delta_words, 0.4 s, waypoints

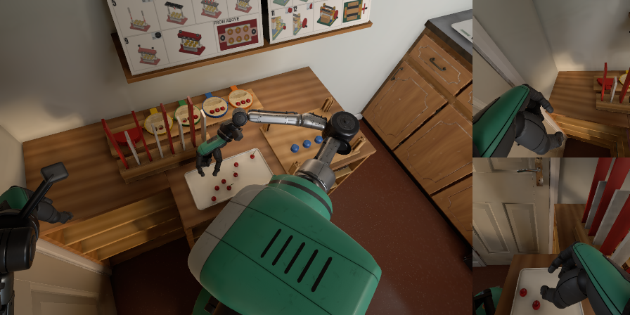R -20 825 416, 5 83 -56, -100 0 -9, 13, tips 15 27 125, 15 67 125, 6 43 74, -10 40 66, -22 39 60. L -302 521 173, 14 96 25, 87 0 -49, 23, tips 14 -20 124, 15 -73 125, 6 -43 74, -10 -40 66, -22 -39 59. Base. Camera 923, 8 86 50, 100 -9 0

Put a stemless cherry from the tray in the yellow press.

R right 31 down 25 away 23 open 1t500500500i499500500m500500499r500500499l500500500 L right 0 tipaway 0 open 1t500500500m500500500r500500500l500500500 B500500500
